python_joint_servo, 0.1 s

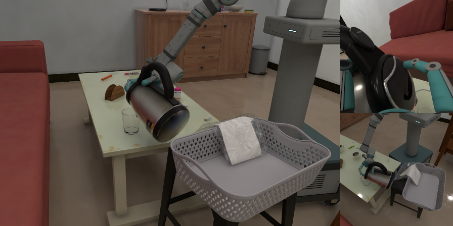R joints 12 93 10 43 114 67 -13, 778 107 607, 70 71 -10, 45 -54 -71, 119, tips 0 -87 180, 27 15 173, -75 50 179. Camera 838 1184 988, -17 -90 -39, -98 18 3
arm.servo_j([0.214, 1.620, 0.174, 0.746, 1.994, 1.177, -0.233])
arm.gripper.move(0.119)
arm.move_thumb(0.000, -0.087, 0.180)
arm.move_index(0.027, 0.015, 0.173)
arm.move_middle(-0.075, 0.050, 0.179)

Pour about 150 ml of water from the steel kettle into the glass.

arm.servo_j([0.218, 1.621, 0.163, 0.746, 1.977, 1.179, -0.133])
arm.gripper.move(0.098)
arm.move_thumb(0.000, -0.055, 0.178)
arm.move_index(0.015, 0.009, 0.169)
arm.move_middle(-0.038, 0.022, 0.177)
